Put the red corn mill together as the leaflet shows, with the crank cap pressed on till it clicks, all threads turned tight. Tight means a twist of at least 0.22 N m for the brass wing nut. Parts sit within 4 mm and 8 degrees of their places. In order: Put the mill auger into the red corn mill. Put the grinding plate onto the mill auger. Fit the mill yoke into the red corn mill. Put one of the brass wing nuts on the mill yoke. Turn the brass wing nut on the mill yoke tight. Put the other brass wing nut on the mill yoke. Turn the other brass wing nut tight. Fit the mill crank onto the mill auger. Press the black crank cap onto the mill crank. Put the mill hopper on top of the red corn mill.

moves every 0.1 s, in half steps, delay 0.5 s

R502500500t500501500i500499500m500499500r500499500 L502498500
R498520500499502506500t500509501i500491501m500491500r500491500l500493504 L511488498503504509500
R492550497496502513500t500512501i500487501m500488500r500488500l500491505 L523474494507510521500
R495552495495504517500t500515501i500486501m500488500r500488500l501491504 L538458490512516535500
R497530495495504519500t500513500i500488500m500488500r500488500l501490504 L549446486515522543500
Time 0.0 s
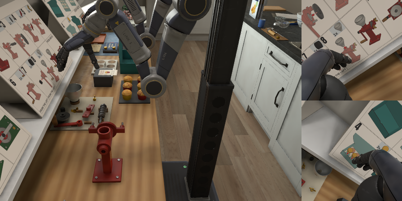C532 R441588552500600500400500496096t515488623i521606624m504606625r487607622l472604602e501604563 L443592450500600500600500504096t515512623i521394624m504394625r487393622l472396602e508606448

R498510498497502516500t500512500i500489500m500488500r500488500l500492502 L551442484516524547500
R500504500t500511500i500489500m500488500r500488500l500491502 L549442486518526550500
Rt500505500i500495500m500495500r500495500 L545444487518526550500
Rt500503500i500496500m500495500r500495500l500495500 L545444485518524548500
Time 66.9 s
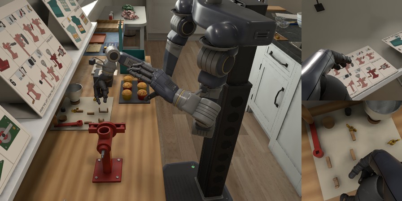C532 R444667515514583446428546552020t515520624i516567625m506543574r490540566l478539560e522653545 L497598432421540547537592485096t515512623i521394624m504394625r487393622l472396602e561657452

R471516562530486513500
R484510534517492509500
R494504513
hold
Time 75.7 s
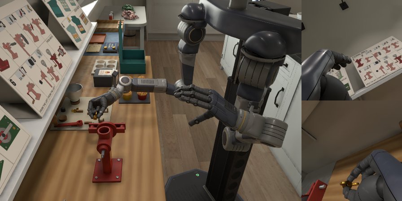C532 R448656463502517401400510499002t516534624i516559625m506545563r490542556l478542551e549657524 L531598398413540528539592494096t515512623i521394624m504394625r487393622l472396602e589657432

hold
R503500492
R503500484500502500500
R503500480500504500500
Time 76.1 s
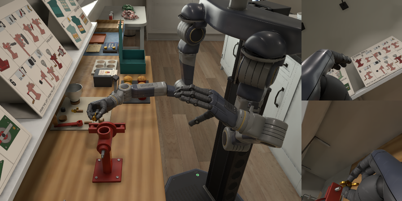C532 R448653458503501400400509497003t516534624i516559625m506545563r490543556l478542551e549657524 L531598398413540528539592494096t515512623i521394624m504394625r487393622l472396602e589657432

R506500479500506500500
R505498483
R502498488
R501498496500502500500
hold
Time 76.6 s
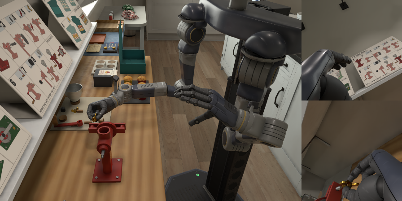C532 R448653456502501400400509498003t516534624i516559625m506545563r490543556l478542551e550657524 L531598398413540528539592494096t515512623i521394624m504394625r487393622l472396602e589657432

hold
R502498500
hold
hold
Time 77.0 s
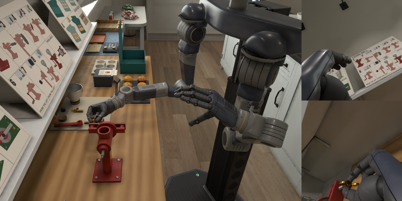C532 R449653452500501400400509500003t516534624i516559625m506545563r490543556l478542551e550657525 L531598398413540528539592494096t515512623i521394624m504394625r487393622l472396602e589657432

R502498498
R503498496
R503498492500498502500t500516495
R502498490
R502500490500500500500
R501500492
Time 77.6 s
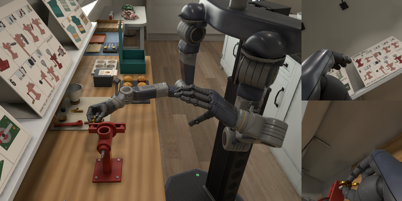C532 R449653452499501400400510501003t516534624i516559625m506545563r490543556l478542551e550657525 L531598398413540528539592494096t515512623i521394624m504394625r487393622l472396602e589657432

R503500492
R503500492
R502500490
R502500490
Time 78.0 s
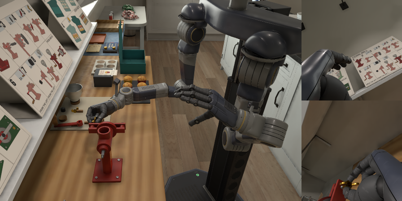C532 R449653450500501400400509501002t515534624i516559625m506545563r490543556l478542551e550657524 L531598398413540528539592494096t515512623i521394624m504394625r487393622l472396602e589657432

R502500490
hold
R502500500
hold
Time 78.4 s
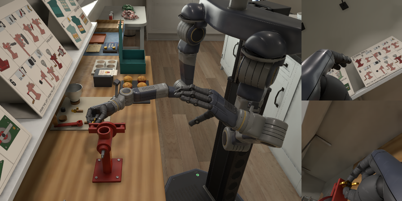C532 R449653448499501400400509501002t515534624i516559625m506545563r490543556l478542551e549657524 L531598398413540528539592494096t515512623i521394624m504394625r487393622l472396602e589657432

Rt502516494
hold
hold
hold
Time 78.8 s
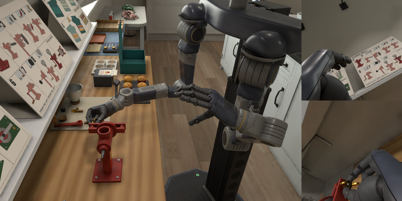C532 R449653448499501400400509501003t515534624i516559625m506545563r490543556l478542551e549657524 L531598398413540528539592493096t515512623i521394624m504394625r487393622l472396602e589657432

R503500496502498478500
R504498499502498454500
R504498499503500444500
R503498496503500434500
R502498498503500419500t504515495
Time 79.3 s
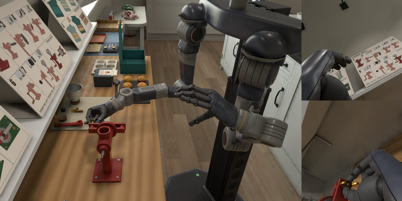C532 R449653448499501400400509501003t515534624i516559625m506545563r490543556l478542551e549657524 L531598398413540528539592494096t515512623i521394624m504394625r487393622l472396602e589657432

R502500498505500412500
R502500498505500408500
R502498500506500430500
R502498500503498468500
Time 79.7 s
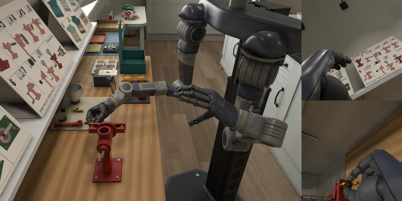C532 R449653448500502400409541500002t514534623i516559625m506545563r490543556l478542551e547657524 L531598398413540528539592494096t515512623i521394624m504394625r487393622l472396602e589657432

R502498500501498492500
hold
Ri502486495
Rt502507498i501493498
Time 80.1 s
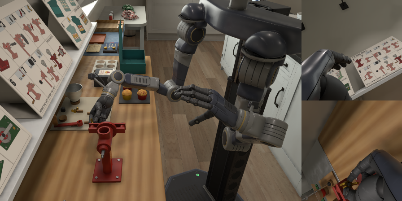C532 R449653448502504400451587502003t515534624i516559625m506545563r490543556l478542551e535655519 L531598398413540528539592494096t515512623i521394624m504394625r487393622l472396602e589657432

R502498498t500499500i500501500
Rt500498500i500501500
Rt500497500i500502500
Rt500496500i499503500
R502498500498500500500t500492500i499510500m500499503r500498502l500499502
R504496503t500487501i499516500m500499504r500499503l501498503
R503496505498500500500i499513500m500497506r500498507l501498505
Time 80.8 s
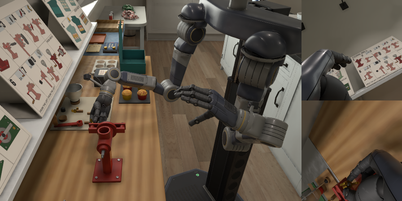C532 R449653448503505400458591503005t515532624i516560625m506545563r490543556l478542551e531654517 L531598398413540528539592494096t515512623i521394624m504394625r487393622l472396602e589657432

R503494505498500500500t501493500m500499507l500499503
R503494505496498499500m500500506
R503494505t500498500m500501505r500500502l500500502
R503494505498500502500t500499500r500500502
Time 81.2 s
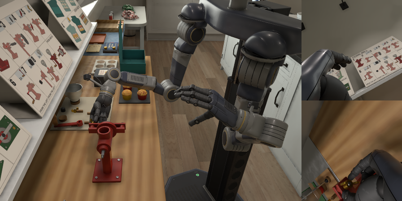C532 R449652447503504400458591502014t515526624i516567626m506544564r490542557l478541552e531654517 L531598398413540528539592494096t515512623i521394624m504394625r487393622l472396602e589657432

R503494505496500501500r500500502
R504494503r500500502l500500502
R512496504
R526496502
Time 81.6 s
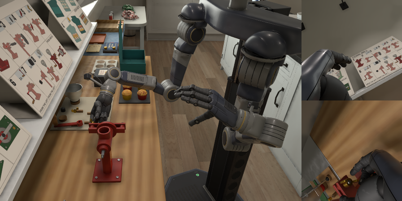C532 R450651448504502400459591500028t515517624i515577626m506543572r490540563l478540556e531654517 L531598398413540528539592494096t515512623i521394624m504394625r487393622l472396602e589657432

R532488501l501500501
R528476501
R518468501
R504464501i500496500
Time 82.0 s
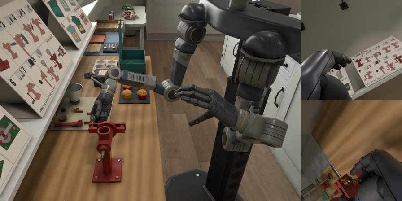C532 R451650449504500400458591498028t515516624i515577626m506543574r490540565l478539558e532654518 L531598398413540528539592494096t515512623i521394624m504394625r487393622l472396602e589657432

R488466498
R474474498i501493499
R464488500498500502500i503493499
R456502499
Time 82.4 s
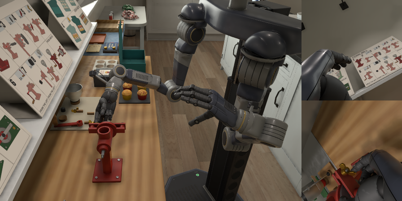C532 R456646449504500400458591499031t515516624i515581626m506543574r490540566l479539560e535655519 L531598398413540528539592494096t515512623i521394624m504394625r487393622l472396602e589657432

R466518498
R480528499i502502501
R500536498i501504501
R518534501i500505501
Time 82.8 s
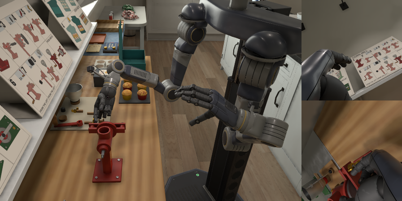C532 R453642448505500400459591498028t515516624i514576625m506543574r490540566l479539560e529653517 L531598398412539528539592494096t515512623i521394624m504394625r487393622l472396602e589657432

R530522501i499505501
R536508502i499505501
R536494502i498505500
R530478501i498502500
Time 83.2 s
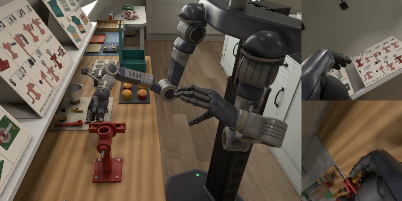C532 R448646448504500400458591498026t515516624i516572625m506543574r490540566l479539560e527653516 L530598398413540528539592494096t515512623i521394624m504394625r487393622l472396602e589657432

R518468501
R504464501i499497500
R488466500i500494499
R474472500i500492499
